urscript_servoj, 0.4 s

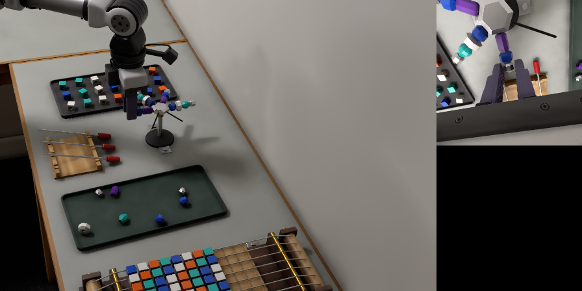R joints -59 90 91 105 90 88 -36, 733 58 93, 1 -1 -100, -17 -99 0, 18. Torso joints 641. Base. Camera 279 -969 930, 43 64 -64, 86 -50 7
servoj([-1.0350, 1.5785, 1.5907, 1.8300, 1.5701, 1.5400, -0.6233])
rq_move(213)
set_torso([0.641])
set_base([0.000, 0.000, 0.0000])

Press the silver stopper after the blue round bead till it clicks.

servoj([-1.0365, 1.5785, 1.5906, 1.8317, 1.5702, 1.5400, -0.6236])
rq_move(255)
set_base([0.000, 0.000, -0.0003])
